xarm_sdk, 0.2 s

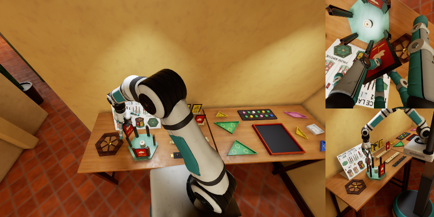R 496 366 1120, -1 1 -100, 53 85 1, 1, tips 0 -7 146, 99 -32 141, 6 7 147, -6 7 148, -99 -33 141. Base. Camera 19 179 1815, 64 -9 -76, -13 -99 0
arm.set_servo_cartesian([495.5, 365.7, 1119.6, 179.6, -0.6, 148.3])
arm.set_gripper_position(4)
arm.move_thumb(0.0, -6.9, 145.5)
arm.move_index(99.1, -32.4, 140.5)
arm.move_middle(5.7, 7.1, 146.6)
arm.move_ring(-5.8, 7.1, 147.6)
arm.move_little(-99.0, -32.8, 140.5)
base.move(0.0, 0.0, 0.0)

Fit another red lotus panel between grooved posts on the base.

arm.set_servo_cartesian([495.1, 364.0, 1087.5, 179.6, -0.6, 148.3])
arm.set_gripper_position(36)
arm.move_thumb(0.0, 13.1, 131.2)
arm.move_index(100.1, -32.8, 140.1)
arm.move_middle(-5.8, -7.8, 134.5)
arm.move_ring(7.2, -9.4, 134.2)
arm.move_little(-99.2, -32.9, 140.5)
